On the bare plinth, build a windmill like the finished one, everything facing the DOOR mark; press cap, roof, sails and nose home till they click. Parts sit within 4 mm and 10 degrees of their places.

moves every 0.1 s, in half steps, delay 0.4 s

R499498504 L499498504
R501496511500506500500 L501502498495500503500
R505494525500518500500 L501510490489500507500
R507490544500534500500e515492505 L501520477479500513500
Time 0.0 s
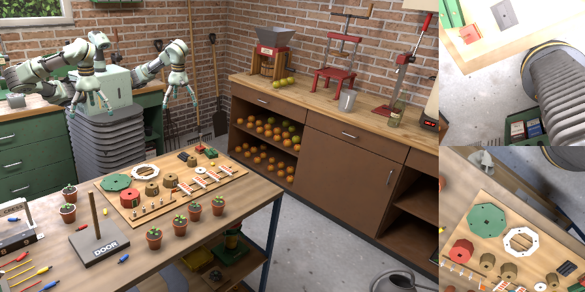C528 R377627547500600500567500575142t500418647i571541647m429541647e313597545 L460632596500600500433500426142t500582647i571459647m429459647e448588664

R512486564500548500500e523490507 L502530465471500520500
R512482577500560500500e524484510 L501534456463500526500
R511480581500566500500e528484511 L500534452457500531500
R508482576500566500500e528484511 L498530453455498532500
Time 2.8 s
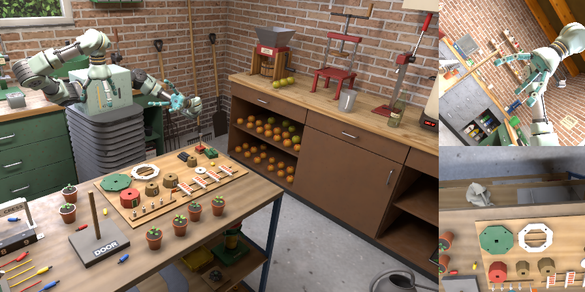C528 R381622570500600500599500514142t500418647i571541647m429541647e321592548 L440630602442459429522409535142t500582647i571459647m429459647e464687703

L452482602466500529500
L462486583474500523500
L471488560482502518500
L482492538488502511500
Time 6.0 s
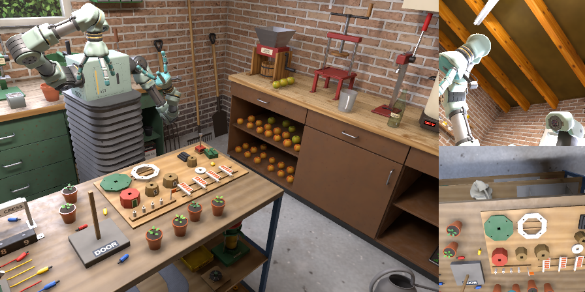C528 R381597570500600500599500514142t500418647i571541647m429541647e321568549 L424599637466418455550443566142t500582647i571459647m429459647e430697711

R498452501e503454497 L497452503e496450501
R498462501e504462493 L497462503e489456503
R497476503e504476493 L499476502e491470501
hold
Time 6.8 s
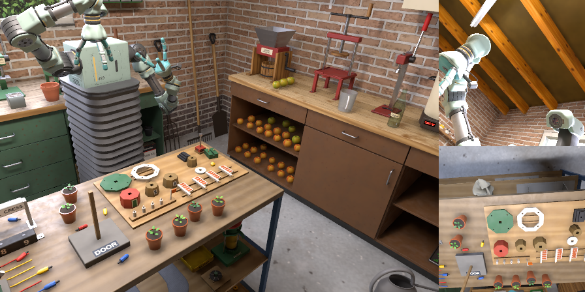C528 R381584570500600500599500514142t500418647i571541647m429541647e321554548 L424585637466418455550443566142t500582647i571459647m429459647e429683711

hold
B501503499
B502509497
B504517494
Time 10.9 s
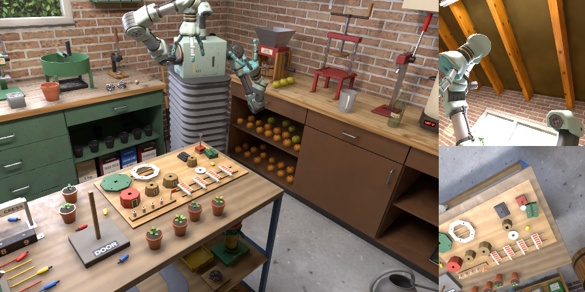C528 R471584623500600500596500471142t500418647i571541647m429541647e409553630 L539585665450418474573443538142t500582647i571459647m429459647e577683729

B524556449
B525559446
B527561443
B528564441
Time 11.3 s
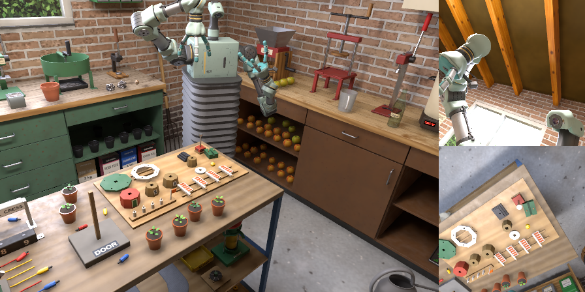C528 R479584624500600500591500459142t500418647i571541647m429541647e418553639 L551585658447418480577443529142t500582647i571459647m429459647e598683716

B529566439
B530568437
B531569436
B531570435
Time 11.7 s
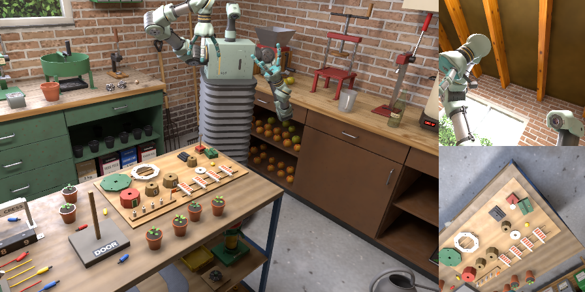C528 R489583625500600500584500445142t500418647i571541647m429541647e431553649 L566585647445418489581443516142t500582647i571459647m429459647e621683696

B532571434
B532571434
B532572434
B532572434
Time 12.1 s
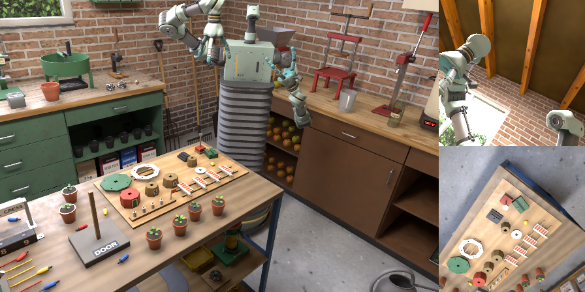C528 R500584623500600500572500431142t500418647i571541647m429541647e448553658 L580585631444417499583444501142t500582647i571459647m429459647e643683669

B532571434
B532570434
B531569435
B531568437
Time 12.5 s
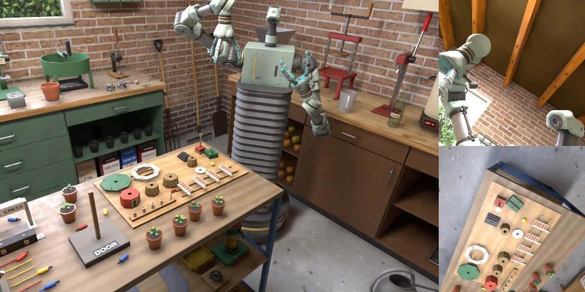C528 R512584620500600500558500418142t500418647i571541647m429541647e467553663 L591585611444417510581443485142t500582647i571459647m429459647e661683637

B530567439
B529565440
B527562442
B526560445
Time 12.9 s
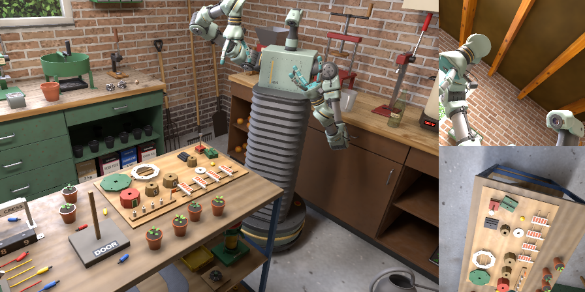C528 R522584614500600500541500409142t500418647i571541647m429541647e486553665 L598585591447417520577444470142t500582647i571459647m429459647e672683603

B524557448
B523554450
B522550453
B520547456
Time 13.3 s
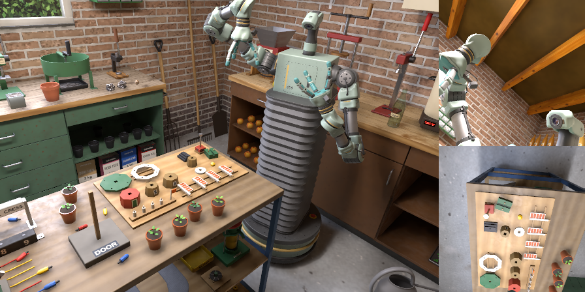C528 R530583606500600500525500403142t500418647i571541647m429541647e503553664 L602585571452417529571444457142t500582647i571459647m429459647e676683571

B518544460
B516540464
B515535468
B513531472
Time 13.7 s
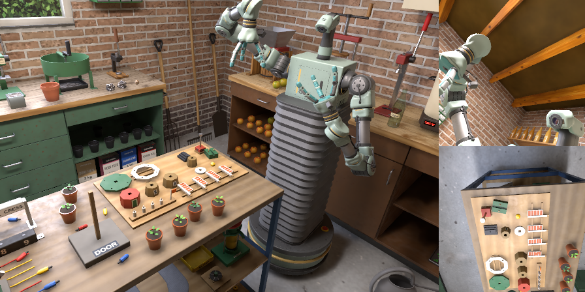C528 R536583600500600500511500401142t500418647i571541647m429541647e517553661 L602585554456417535564444448142t500582647i571459647m429459647e675683545

B511527476
B509522480
B507517484
B505512488
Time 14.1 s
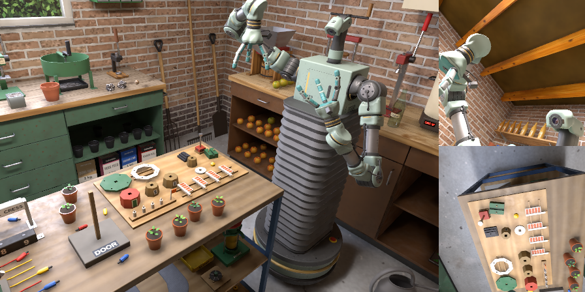C528 R540583595500600500501500400142t500418647i571541647m429541647e526553657 L600585542460417540558444442142t500582647i571459647m429459647e673683527

B503508493
hold
hold
hold
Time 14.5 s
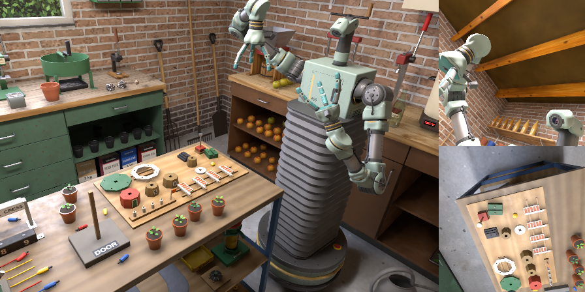C528 R541584591500600500495500400142t500418647i571541647m429541647e531553655 L599585536462417542555444438142t500582647i571459647m429459647e670683518

hold
hold
hold
hold
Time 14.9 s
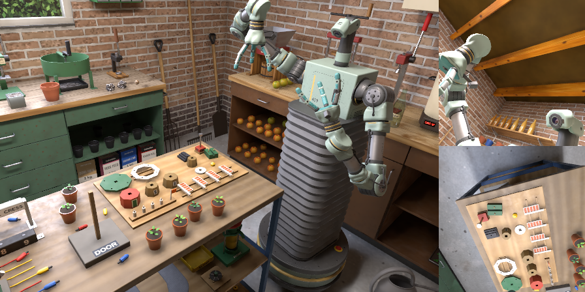C528 R541583591500600500494500400142t500418647i571541647m429541647e531553655 L599585536462417542555444438142t500582647i571459647m429459647e670683517

hold
hold
hold
B503504500
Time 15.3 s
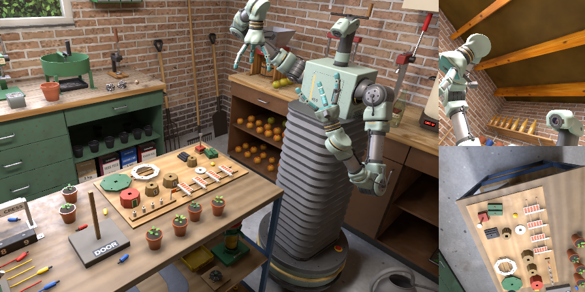C528 R541584591500600500494500400142t500418647i571541647m429541647e531553655 L598585536462418542555443438142t500582647i571459647m429459647e670683517

B507511500
B511519500
B515527500
B520534500
B524541500
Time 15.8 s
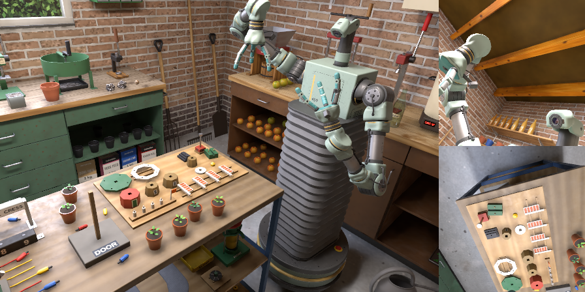C528 R541584592500600500495500400142t500418647i571541647m429541647e531553654 L598585536462418542555443438142t500582647i571459647m429459647e670683516

B527546500
B530551499
B533555499
B535559500
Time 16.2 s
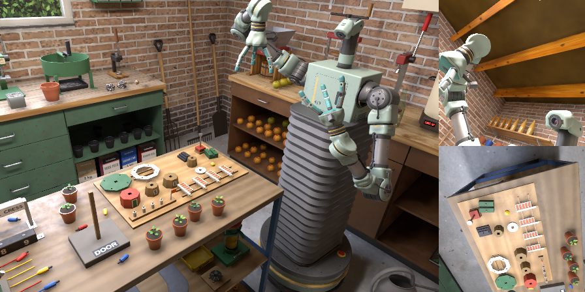C528 R543584577500600500495500400142t500418647i571541647m429541647e533553636 L600585521462417542555444438142t500582647i571459647m429459647e672683499

B536562500
B537563500
B538564500
B538563500
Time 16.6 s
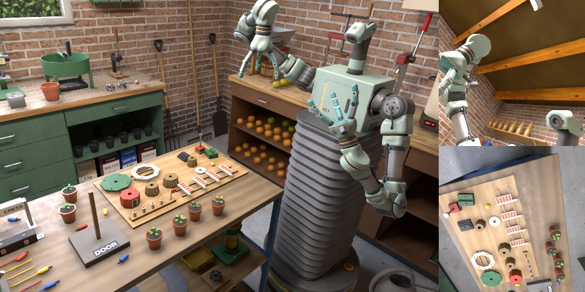C528 R545584552500600500494500400142t500418647i571541647m429541647e536553611 L603585497462418542554443438142t500582647i571459647m429459647e675683473

B536562499
B535559499
B533556500
B531551500
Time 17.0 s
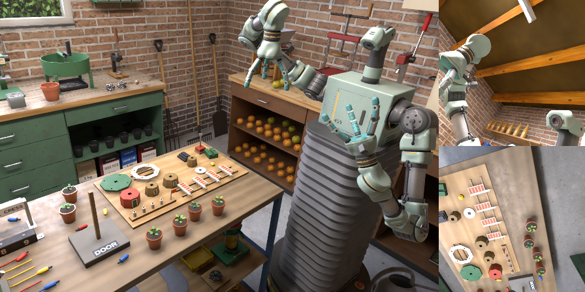C528 R549584521500600500494500400142t500418647i571541647m429541647e540553581 L606585465462417542554444438142t500582647i571459647m429459647e678683443

B527547500
B524541500
B520534500
B516527500
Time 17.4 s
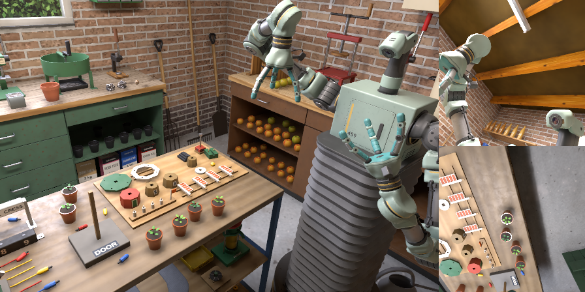C528 R552583493500600500494500400142t500418647i571541647m429541647e543553554 L609585437463417542554444438142t500582647i571459647m429459647e681683416

B512520500
B508513500
hold
B503502499
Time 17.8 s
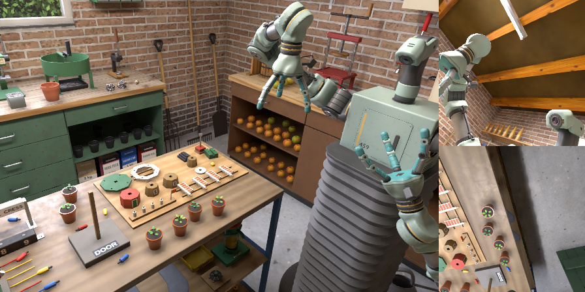C528 R554583476500600501494501400142t500418647i571541647m429541647e544553540 L611585420463417542554444438142t500582647i571459647m429459647e683683402

B507501497
B513503495
B518505494
B524507492
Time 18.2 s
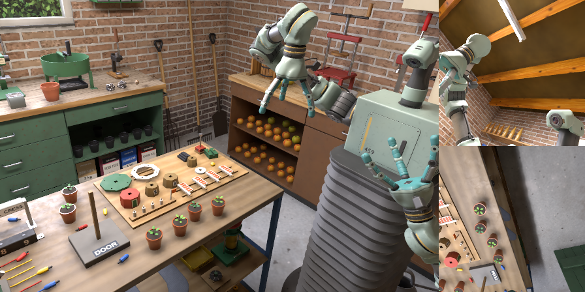C528 R555584469500600500494500400142t500418647i571541647m429541647e545553533 L612585413463417542554444438142t500582647i571459647m429459647e683683394

B529508490
B533509488
B537510487
B542511486
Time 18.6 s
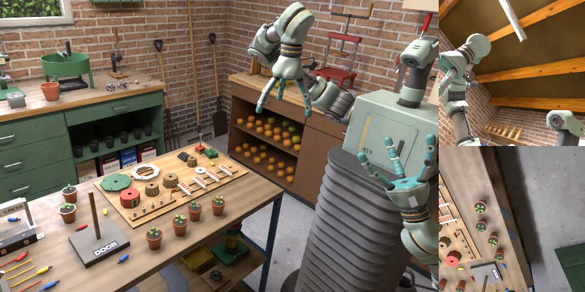C528 R550584467500600500493500400142t500418647i571541647m429541647e541553529 L607585411463418543553443437142t500582647i571459647m429459647e677683388

B546512484
B549513483
B552514482
B555515481
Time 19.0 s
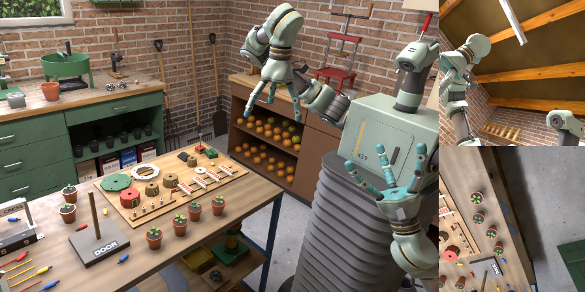C528 R541583459500600500489500401142t500418647i571541647m429541647e533553521 L595585400465418544551443435142t500582647i571459647m429459647e664683376

B557516480
B559516480
B561516479
B562516478
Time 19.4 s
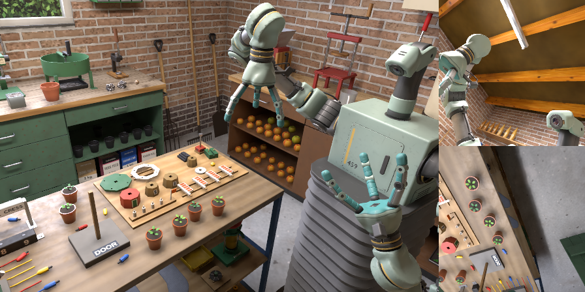C528 R526584448500600500484500401142t500418647i571541647m429541647e521553511 L577585387467418546548443433142t500582647i571459647m429459647e644683358

B562517478
B562517479
B562517479
B561516479
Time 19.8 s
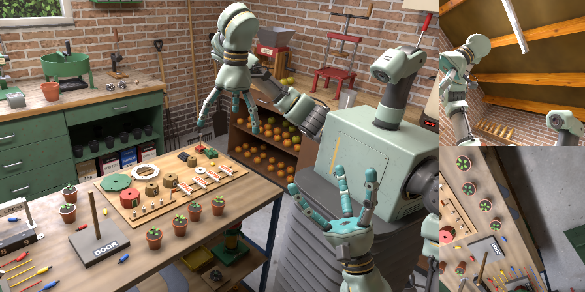C528 R508583436500600500478500402142t500418647i571541647m429541647e506553499 L555585372470417548544444430142t500582647i571459647m429459647e620683340

B559516479
B558515480
B556515481
B553514482
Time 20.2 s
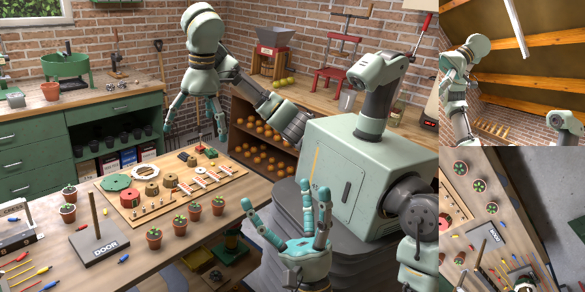C528 R488584425500600500472500404142t500418647i571541647m429541647e490553488 L531585358473417549539444427142t500582647i571459647m429459647e594683322

B549513483
B546512484
B542512485
B538511487
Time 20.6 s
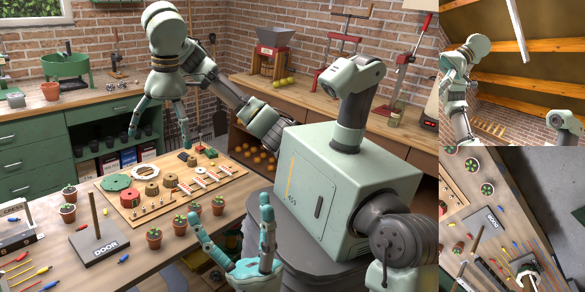C528 R469584416500600500467500406142t500418647i571541647m429541647e476553479 L509585347476418551535443425142t500582647i571459647m429459647e570683307

B533509489
B529508490
B524507491
B519505493
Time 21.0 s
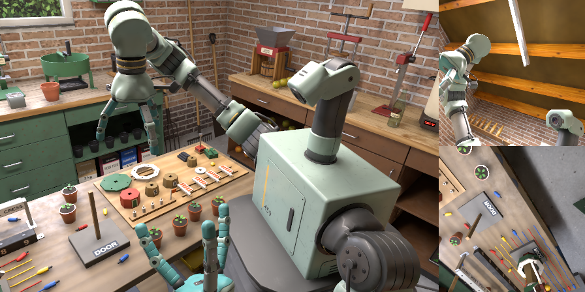C528 R454584410500600500463500407142t500418647i571541647m429541647e464553473 L490585339478418552532443424142t500582647i571459647m429459647e550683297

B514504496
B508502498
B503501499
hold
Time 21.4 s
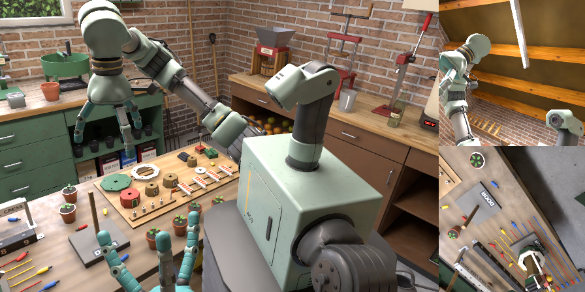C528 R444584406500600500460500408142t500418647i571541647m429541647e457553469 L479585334479417553530443423142t500582647i571459647m429459647e539683291

hold
hold
hold
hold
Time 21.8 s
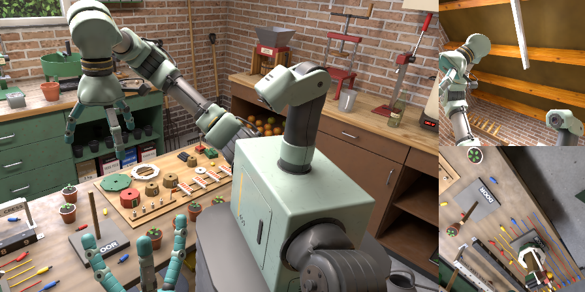C528 R442584405500600500460500409142t500418647i571541647m429541647e455553468 L476585333480417553529443423142t500582647i571459647m429459647e537683290

hold
hold
hold
hold
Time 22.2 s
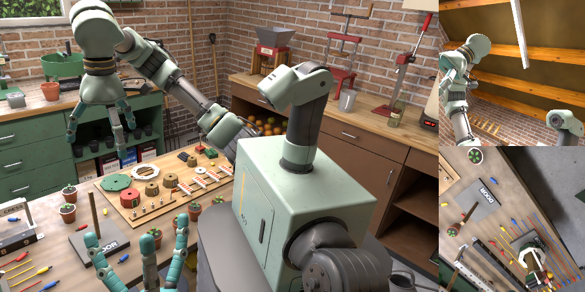C528 R442584406500600500459500409142t500418647i571541647m429541647e455553468 L476585333480418553529443423142t500582647i571459647m429459647e537683290

hold
hold
R500514515498498499500t500505500i496498500m504498500
R496532532496496501500t500512500i490494500m510494500
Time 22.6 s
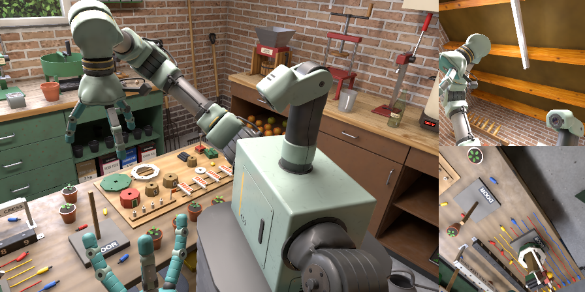C528 R442584406500600500460500409142t500418647i571541647m429541647e455553468 L476585333480418553529443423142t500582647i571459647m429459647e537683290

R492558560494494500500t500511500i490494500m510494500
R487578582491492501500t500509499i491495499m509495499
R483594597491490501500t500506500i491495500m509495500
R480604607489488501500t500505500i490494500m510494500
R479610611489488501500t500506500i496498500m504498500
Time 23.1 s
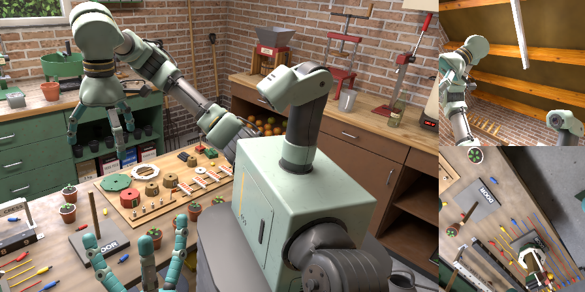C528 R442587408500600499461499408130t500427647i563537647m437537647e455558474 L476585333480417553529444423142t500582647i571459647m429459647e537683290

R481612611489488501500t500507500i496498500m504498500
R481612611489488503500t500503500i499500500m501500500
R482612612489488503500t500504501i488493500m512493500
R481612611489488503500t500500499i498499500m502499500
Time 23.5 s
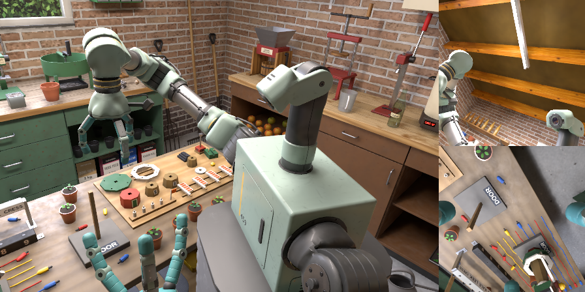C528 R438603425499600493466493406107t500436647i552530647m448530647e460574492 L476585333480418553529443423142t500582647i571459647m429459647e537683290

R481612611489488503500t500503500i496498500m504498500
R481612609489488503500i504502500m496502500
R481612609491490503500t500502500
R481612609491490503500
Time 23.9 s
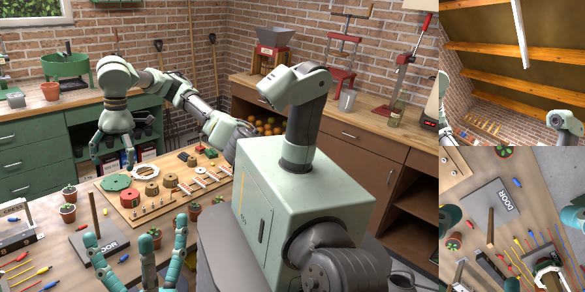C528 R435623444499599486473486405094t500441647i546527647m454527647e473590509 L476585333480418553529443423142t500582647i571459647m429459647e537683290

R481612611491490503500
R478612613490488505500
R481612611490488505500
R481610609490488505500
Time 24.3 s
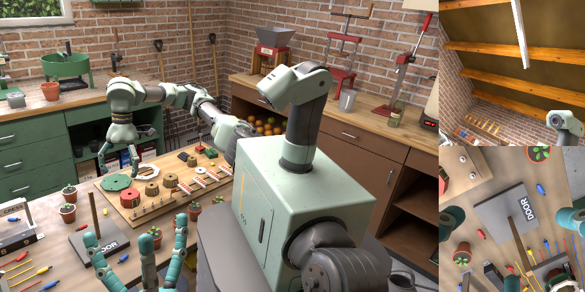C528 R431643463499598479480479404096t500443647i548528647m452528647e488600518 L476585333480418553529443423142t500582647i571459647m429459647e537683290

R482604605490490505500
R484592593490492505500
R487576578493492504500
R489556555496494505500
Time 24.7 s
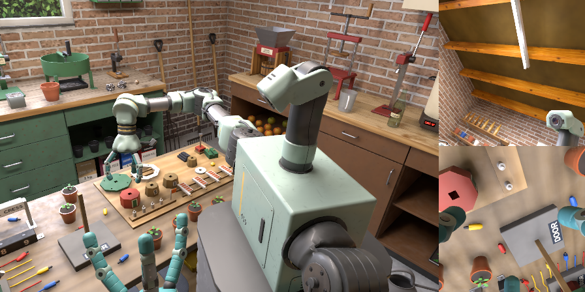C528 R427662482499596472488472405096t500444647i549528647m451528647e495603521 L476585333480418553529443423142t500582647i571459647m429459647e537683290

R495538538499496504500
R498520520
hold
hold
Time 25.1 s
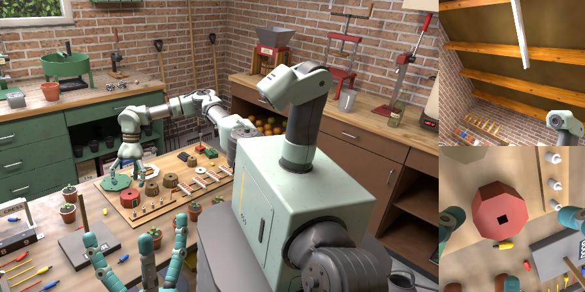C528 R424678497499594466494466406096t500444647i549528647m451528647e493604520 L476585333480418553529443423142t500582647i571459647m429459647e537683290

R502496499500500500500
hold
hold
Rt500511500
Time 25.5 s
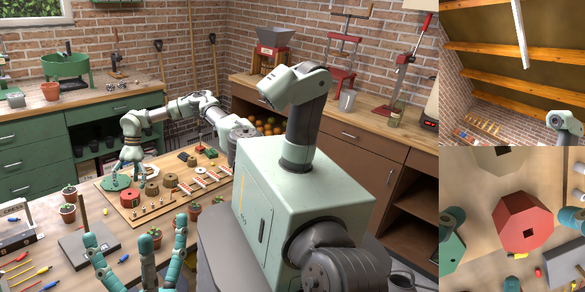C528 R424683501498594466495466406096t500444647i549528647m451528647e492605520 L476585333480418553529443423142t500582647i571459647m429459647e537683290

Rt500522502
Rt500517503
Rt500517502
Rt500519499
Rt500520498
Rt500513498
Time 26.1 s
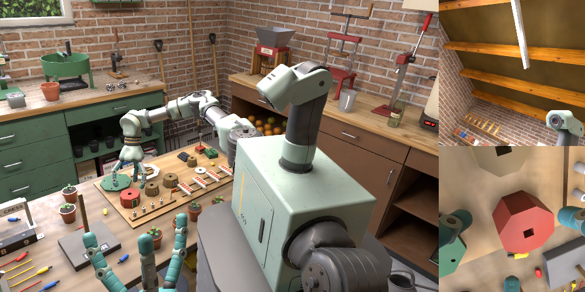C528 R424683501498594466495466406086t500459648i549528647m451528647e492605520 L476585333480418553529443423142t500582647i571459647m429459647e537683290

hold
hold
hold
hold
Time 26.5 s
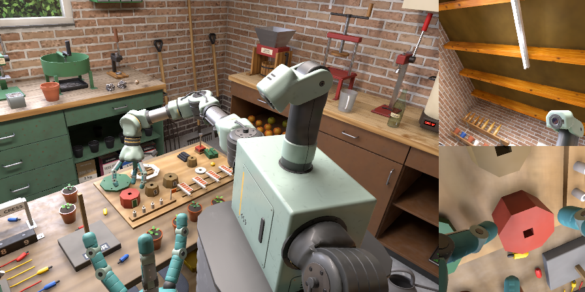C528 R424682501498594466495466406071t500481648i549528647m451528647e492605520 L476585333480418553529443423142t500582647i571459647m429459647e537683290

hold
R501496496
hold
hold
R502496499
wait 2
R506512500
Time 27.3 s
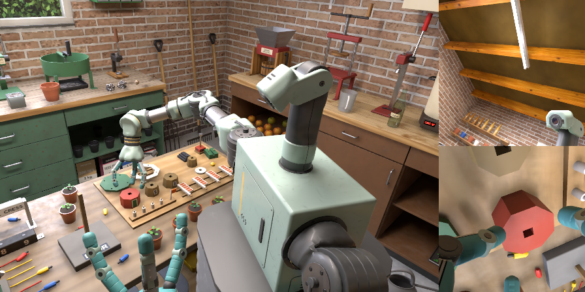C528 R423682501498594466495466406069t500484647i549528647m451528647e492605519 L476585333480418553529443423142t500582647i571459647m429459647e537683290

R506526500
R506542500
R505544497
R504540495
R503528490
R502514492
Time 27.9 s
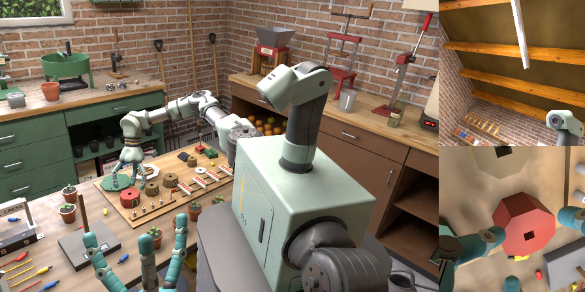C528 R424685501498594466495466406069t500484647i549528647m451528647e491605519 L476585333480418553529443423142t500582647i571459647m429459647e537683290

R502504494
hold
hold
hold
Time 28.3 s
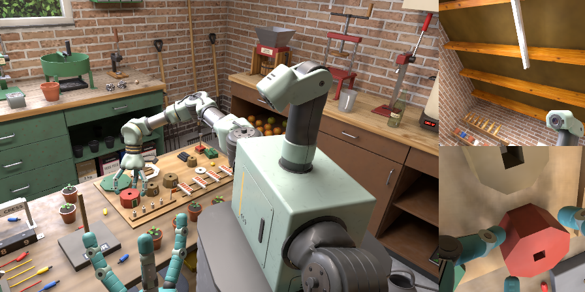C528 R424692500498594466495466406069t500484647i549528647m451528647e489606518 L476585333480418553529443423142t500582647i571459647m429459647e537683290

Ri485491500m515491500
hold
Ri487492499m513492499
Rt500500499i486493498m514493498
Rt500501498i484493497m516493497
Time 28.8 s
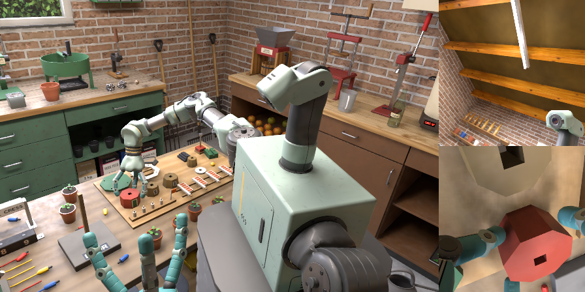C528 R424693500498594466495466406069t500484647i548528647m452528647e489607518 L476585333480418553529443423142t500582647i571459647m429459647e537683290

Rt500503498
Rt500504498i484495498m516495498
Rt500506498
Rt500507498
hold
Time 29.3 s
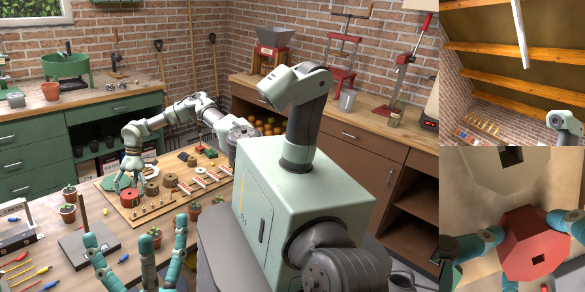C528 R424693500498594466495466406056t500483646i541521647m460521647e489607518 L476585333480418553529443423142t500582647i571459647m429459647e537683290

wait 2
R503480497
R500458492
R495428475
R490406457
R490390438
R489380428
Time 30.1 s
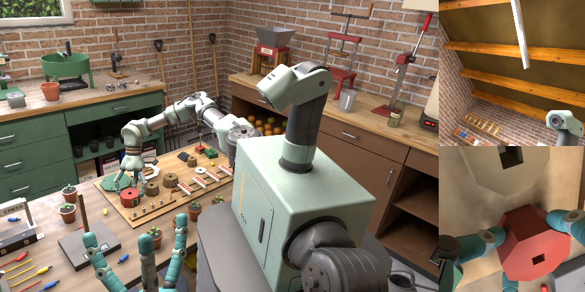C528 R424691500498594466495466406055t500484647i541521647m460521648e490606519 L476585333480418553529443423142t500582647i571459647m429459647e537683290

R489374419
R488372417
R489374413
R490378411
